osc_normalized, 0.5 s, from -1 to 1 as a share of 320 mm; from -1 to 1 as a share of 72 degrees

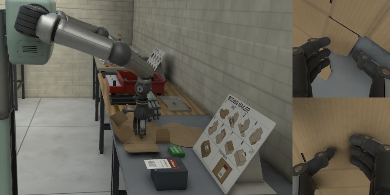R 544 -30 818, 1 0 -100, -1 100 0, 26, tips 0 -21 142, 23 23 144, 0 23 144, -23 23 144. L 639 186 833, 15 -43 -89, -31 84 -45, 39, tips 0 29 145, 23 -28 146, 0 -28 146, -23 -28 147. Base. Camera 252 -1653 1415, 18 95 -24, 98 -17 5

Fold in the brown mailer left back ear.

[0.001, 0.009, 0.000, 0.002, 0.004, 0.007, 0.38, 0.000, 0.000, 0.000, 0.000, 0.000, 0.000, 0.000, 0.000, 0.000, 0.000, 0.000, 0.000, 0.003, -0.056, -0.012, 0.000, 0.000, 0.000, 0.36, 0.000, 0.003, 0.001, 0.000, 0.000, 0.000, 0.000, 0.000, 0.000, 0.000, 0.000, 0.000, 0.000, 0.000, 0.000]
